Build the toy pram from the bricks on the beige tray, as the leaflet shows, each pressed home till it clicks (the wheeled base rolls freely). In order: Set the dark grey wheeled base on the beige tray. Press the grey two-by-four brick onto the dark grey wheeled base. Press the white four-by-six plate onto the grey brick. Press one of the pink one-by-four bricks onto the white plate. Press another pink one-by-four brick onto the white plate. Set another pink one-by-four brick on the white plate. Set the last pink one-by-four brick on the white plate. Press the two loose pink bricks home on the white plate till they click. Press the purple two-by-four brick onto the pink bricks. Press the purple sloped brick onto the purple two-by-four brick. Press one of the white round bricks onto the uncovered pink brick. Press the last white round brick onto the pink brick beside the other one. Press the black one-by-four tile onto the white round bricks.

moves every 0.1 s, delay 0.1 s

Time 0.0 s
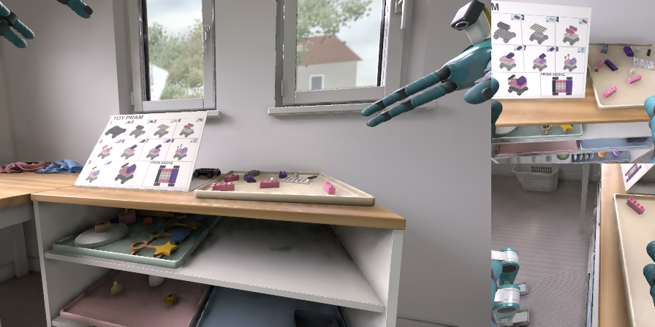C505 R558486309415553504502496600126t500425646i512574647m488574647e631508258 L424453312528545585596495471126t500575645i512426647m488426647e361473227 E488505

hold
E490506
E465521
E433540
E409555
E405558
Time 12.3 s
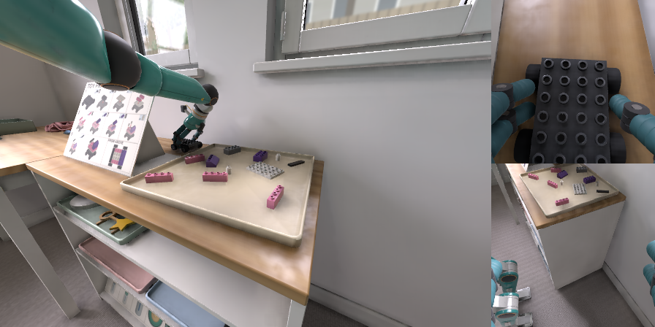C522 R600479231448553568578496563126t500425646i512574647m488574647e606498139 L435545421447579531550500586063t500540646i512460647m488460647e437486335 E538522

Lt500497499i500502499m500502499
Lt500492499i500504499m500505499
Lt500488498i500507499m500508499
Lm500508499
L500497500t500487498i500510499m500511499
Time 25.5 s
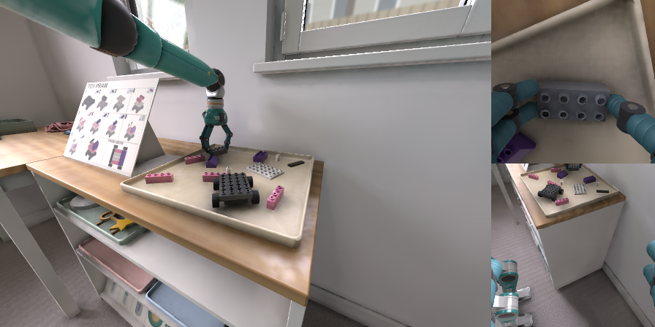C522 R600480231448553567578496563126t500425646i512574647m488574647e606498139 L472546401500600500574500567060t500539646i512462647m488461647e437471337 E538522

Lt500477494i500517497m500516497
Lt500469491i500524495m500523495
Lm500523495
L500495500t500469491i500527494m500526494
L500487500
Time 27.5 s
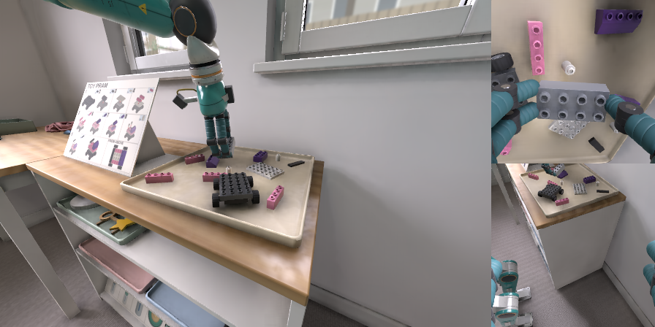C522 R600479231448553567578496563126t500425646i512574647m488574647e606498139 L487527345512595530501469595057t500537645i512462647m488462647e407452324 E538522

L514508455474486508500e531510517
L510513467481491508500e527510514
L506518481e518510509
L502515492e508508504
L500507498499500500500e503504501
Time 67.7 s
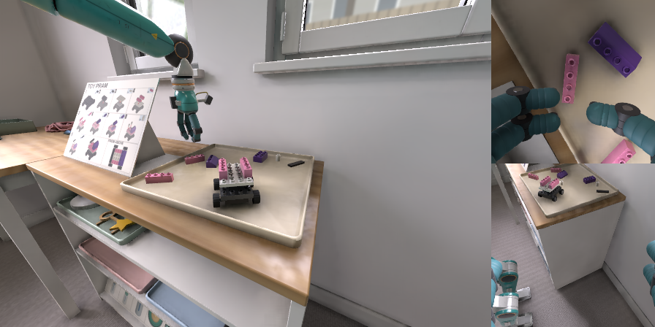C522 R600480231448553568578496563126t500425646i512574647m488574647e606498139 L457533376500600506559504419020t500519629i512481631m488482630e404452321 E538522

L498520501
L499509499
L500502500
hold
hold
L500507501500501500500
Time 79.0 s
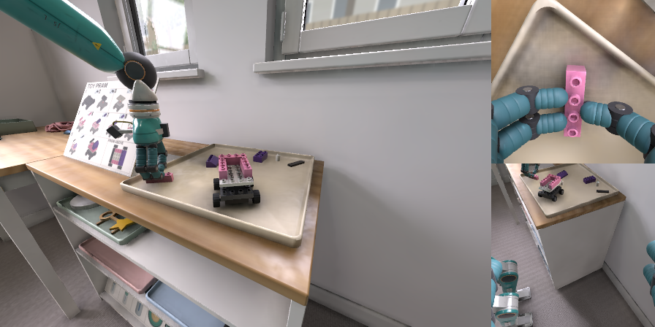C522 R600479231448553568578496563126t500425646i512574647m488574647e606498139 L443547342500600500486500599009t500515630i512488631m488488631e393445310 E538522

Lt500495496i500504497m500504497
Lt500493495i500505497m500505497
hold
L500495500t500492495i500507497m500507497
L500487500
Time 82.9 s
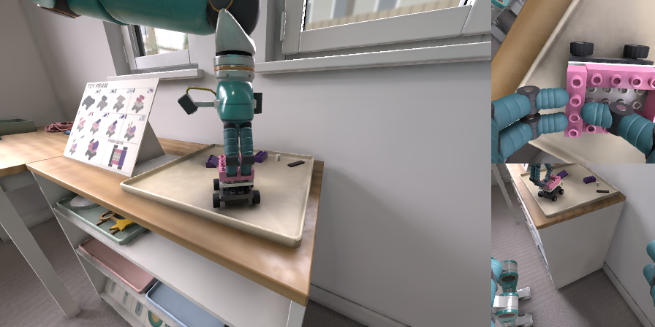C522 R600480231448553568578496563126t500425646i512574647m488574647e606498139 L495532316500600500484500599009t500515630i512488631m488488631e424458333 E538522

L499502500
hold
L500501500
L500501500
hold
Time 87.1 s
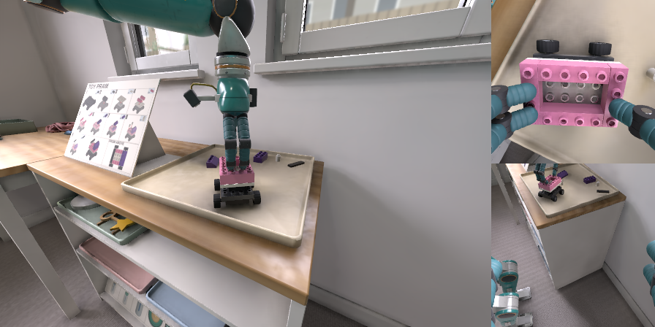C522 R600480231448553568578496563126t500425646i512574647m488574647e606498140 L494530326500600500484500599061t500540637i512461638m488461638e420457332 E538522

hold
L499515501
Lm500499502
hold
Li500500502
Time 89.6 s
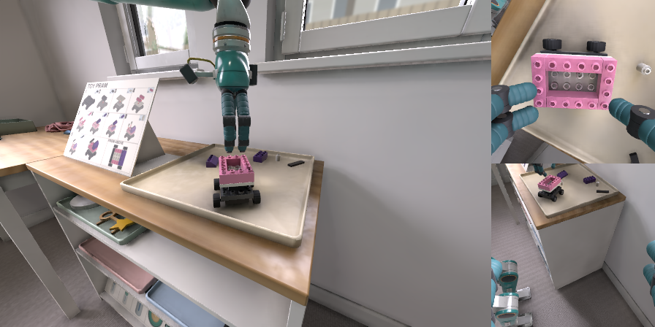C522 R600479231448553568578496563126t500425646i512574647m488574647e606498139 L493521326500600500485500599061t500540638i512461639m488462639e419452330 E538522

hold
L500501501
hold
L500501500
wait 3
Lt500502501i500498501m500498501
Lt500510505i500490505m500490505
Lt500523508i500482507m500477508
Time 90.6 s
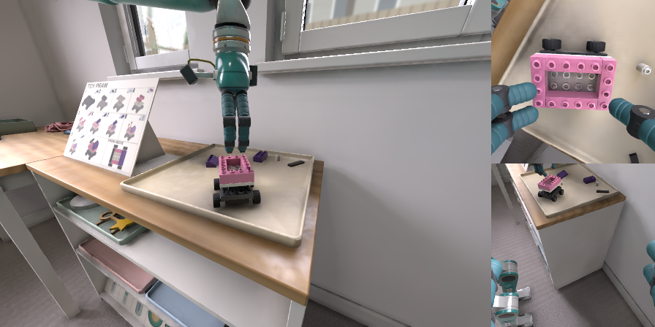C522 R600479231448553568578496563126t500425646i512574647m488574647e606498139 L493521326500600500484500599062t500540638i512461640m488462639e419453330 E538522

Lt500528506i500475506m500470506
Lt500523502i500478503m500480503
Li500487501m500488500
Lt500506499i500492499m500495499
hold
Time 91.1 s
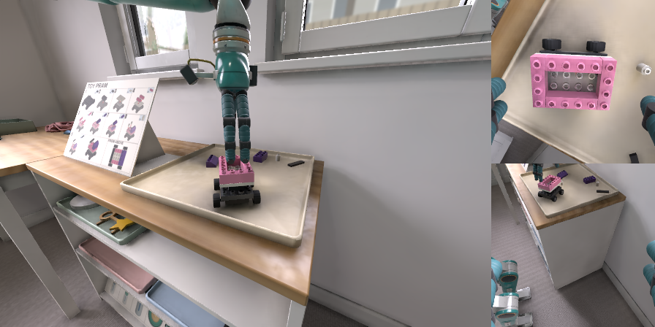C522 R600479231448553568578496563126t500425646i512574647m488574647e606498139 L493521326500600500484500599126t500573646i512430647m488429647e419453330 E538522

Lt500501500
Lm500499500
L500496501t500490500i500509500m500508500
L501488503t500488500i500513500m500512500
L504484513505501497500t500489500i500512500m500511500
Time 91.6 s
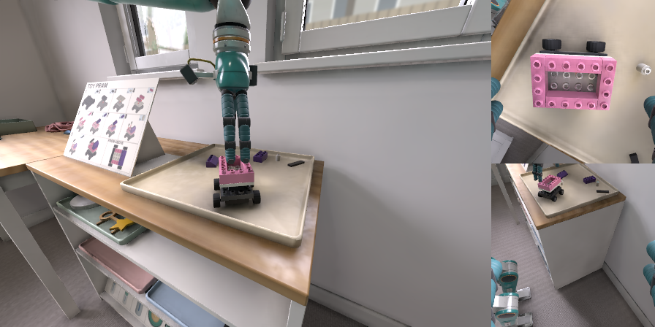C522 R600479231448553568578496563126t500425646i512574647m488574647e606498139 L493521326500600500485500599126t500573646i512429647m488428647e419452330 E538522

L508485526513504492500t500492500i500511500m500511500
L512490539521508489500t500493500i500512500m500511500
L515496550526512489500t500494500i500512500m500511500
L518500557525515492500t500494500i500505500m500510500
L520502562518517498500t500493500i500504500m500504500e509506505
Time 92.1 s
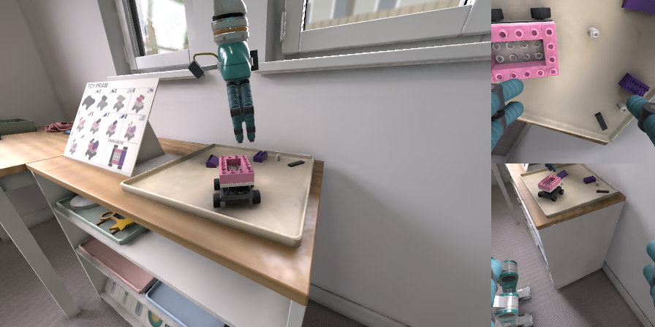C522 R600479231448553568578496563126t500425646i512574647m488574647e606498139 L499514343515596526494475597092t500557646i512449647m488447647e416451328 E538522

L520506563512517504500t500492500m500503500e518507509
L520512563510517506500t500499500i500504500m500503500e524511511
L517518555502515508500t500490500i500512499m500513499e531514513
L513519541491511511500t500497500i500501500m500501500
L510521530484508513500t500489499i500506500m500506500
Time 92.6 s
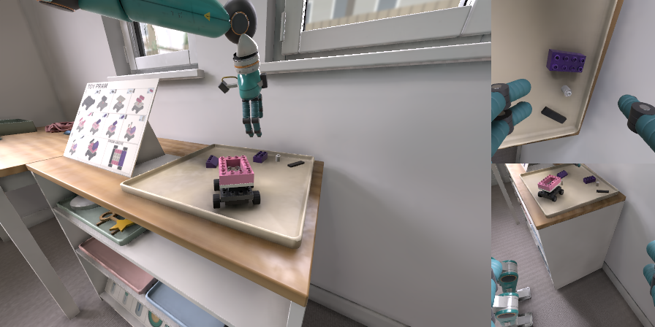C522 R600480231448553568578496563126t500425646i512574647m488574647e606498139 L509519375520590539523457587076t500549646i512456647m488456647e425456333 E538522

L508522521481507512500t500502499i500494500m500494500
L505527512480506511500
L503529506481505511500t500505500i500495500
L501528503488503507500
L500523501
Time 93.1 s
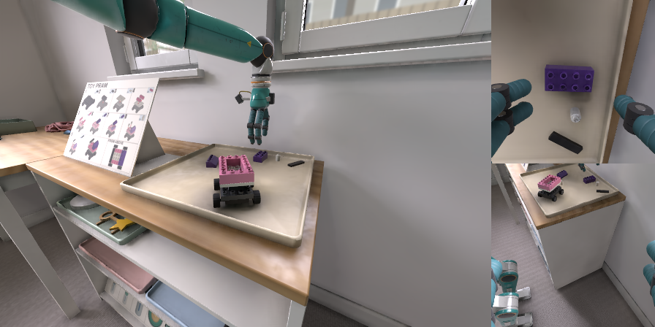C522 R600479231448553567578496563126t500425646i512574647m488574647e606498139 L512532384502600504541496591075t500547645i512454646m488454647e451465338 E538522

L499514500
hold
hold
hold
hold
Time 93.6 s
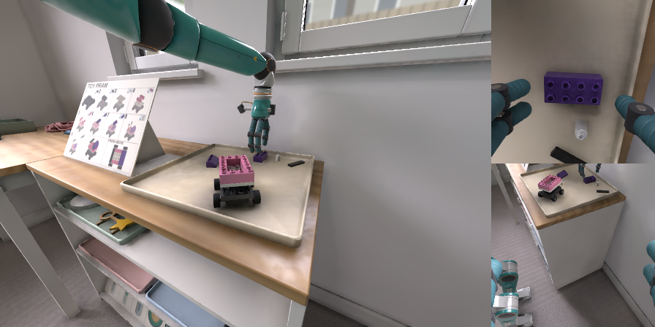C522 R600479231448553568578496563126t500425646i512574647m488574647e606498139 L512538384500600500541500591077t500548645i512454647m488454646e455469337 E538522

hold
hold
L500499501
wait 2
L500500499
hold
L500503500
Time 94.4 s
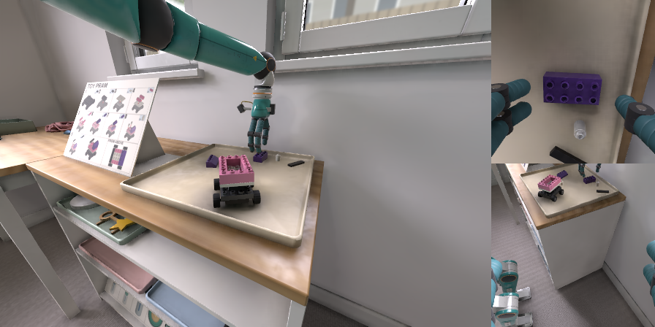C522 R600479231448553568578496563126t500425646i512574647m488574647e606498139 L512538385500600500541500591077t500548646i512454647m488454646e454469337 E538522

L500509500499500501500
L500513500499501501500
L500514499
L499512500
L500510500
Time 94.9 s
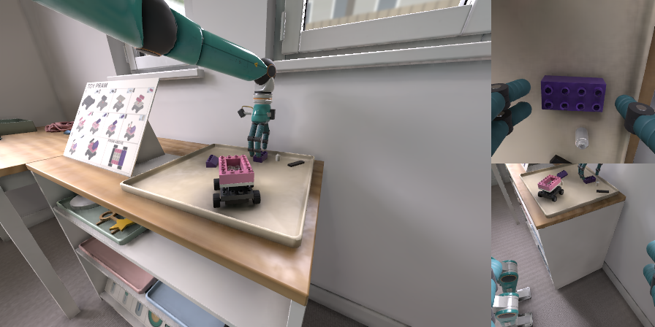C522 R600479231448553568578496563126t500425646i512574647m488574647e606498139 L512543384499600499542501591077t500548645i512454647m488454646e456471337 E538522

L500506500
L500503500
hold
hold
Lt500496500i500503500m500504500
Lt500488500i500512500m500512500
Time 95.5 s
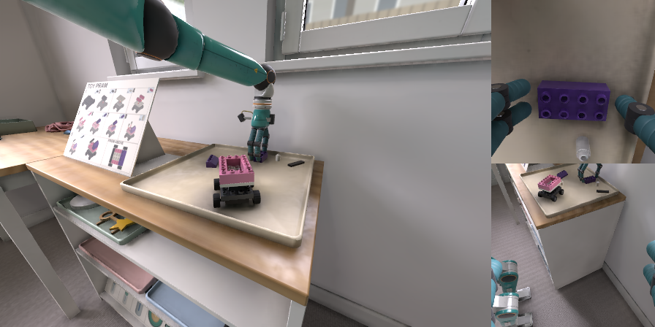C522 R600479231448553568578496563126t500425646i512574647m488574647e606498139 L512545385500600499542501591076t500547646i512454647m488454646e456473337 E538522

Lt500488500i500512500m500512500
Lt500489500i500512500m500512500
Lt500494499i500504499m500504499
Lt500482496i500512498m500512498
Lt500470491i500520495m500520495
Lt500470491i500523495m500523495
L500499500t500468490i500526494m500526494
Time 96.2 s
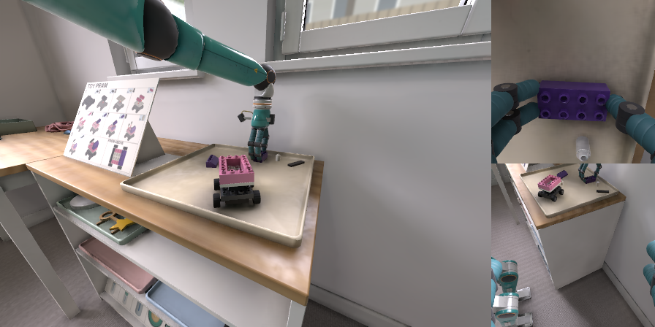C522 R600479231448553567578496563126t500425646i512574647m488574647e606498139 L512545384500600499542501591058t500537645i512462646m488463646e456473337 E538522

L500492500
L500483500501500499500
L500474499508503496500
L499468498516506493500
L497466493521508491500
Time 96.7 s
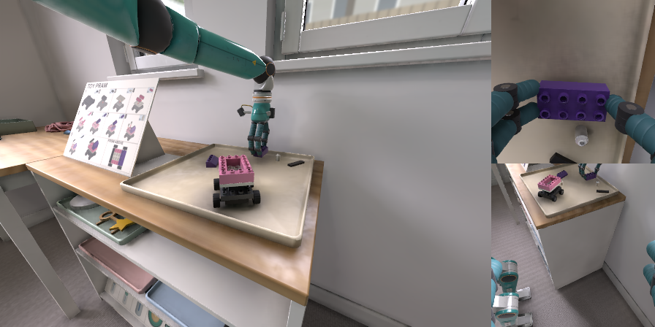C522 R600480231448553567578496563126t500425646i512574647m488574647e606498139 L512539385502600504544495590057t500537645i512463646m488463646e452469338 E538522

L496468486523510490500
L494471477523512492500
L491474463519516496500
L487477449514520501500
Re500500500 L485482441507524507500e471481486
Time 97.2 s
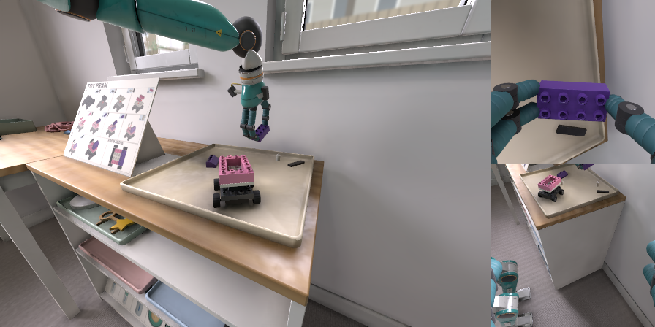C522 R600479231448553568578496563126t500425646i512574647m488574647e606498139 L509522375520589541557456569057t500537645i512463646m488463646e426457333 E538522

L484488438501525512500e480483489
L484494438496525514500e486488492
L484498438492525515500e491490494
L484500440486523517500
L485502443480520518500
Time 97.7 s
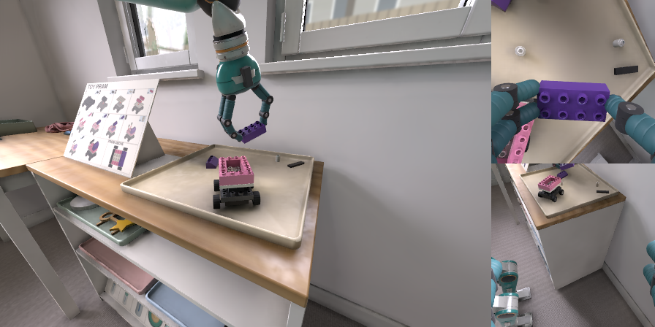C522 R600480231448553568578496563126t500425646i512574647m488574647e606498139 L501516343521592533588467535057t500537645i512463646m488463646e415450328 E538522

L489504452478516517500
L491511462480512515500
L495516476488507509500
L498517488
L499511496
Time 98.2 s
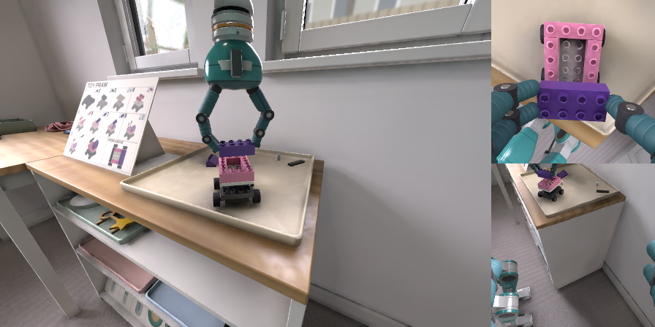C522 R600479231448553567578496563126t500425646i512574647m488574647e606498139 L494520320500600501599499516057t500537645i512463646m488463646e421450331 E538522

hold
hold
L500500500
L501501499
hold
L501503499
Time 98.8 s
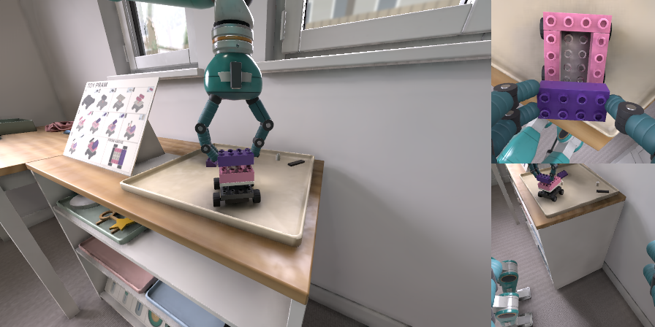C522 R600479231448553568578496563126t500425646i512574647m488574647e606498139 L494523319500600500599500516057t500537645i512463646m488463646e422451331 E538522

L500504500
hold
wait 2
L500500500
L500502500
L500503500
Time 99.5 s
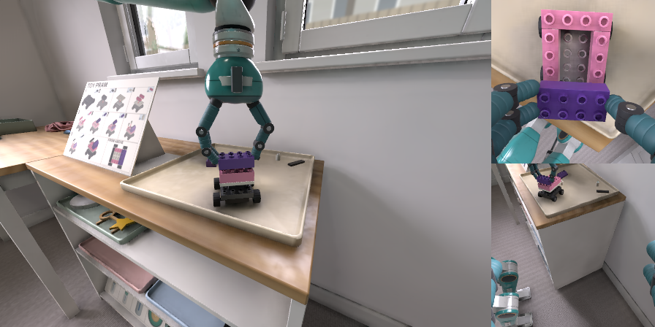C522 R600479231448553568578496563126t500425646i512574647m488574647e606498139 L494524319500600500599500515057t500537645i512463646m488463646e422452331 E538522

L500503500
L500504500499499500500
L500505500498499500500
L500507500497500499500
L500510501496500499500
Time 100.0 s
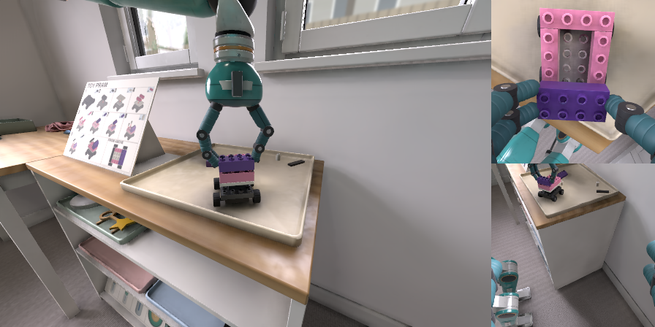C522 R600479231448553568578496563126t500425646i512574647m488574647e606498139 L495526319500600499599500516057t500537645i512463646m488463646e422452332 E538522

L500511501498500500500
L500512500501500500500
L500512499
L499512500500500500500
hold
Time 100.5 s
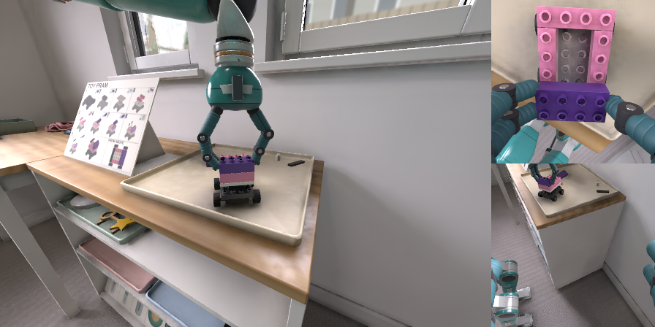C522 R600479231448553568578496563126t500425646i512574647m488574647e606498140 L495527319501600498599500516057t500536645i512462646m488462646e422453332 E538522

hold
hold
L499506500t500484497i500514499m500514499
L499501500t500501500i500501500m500501500
L499500500t500501500i500499500m500499500
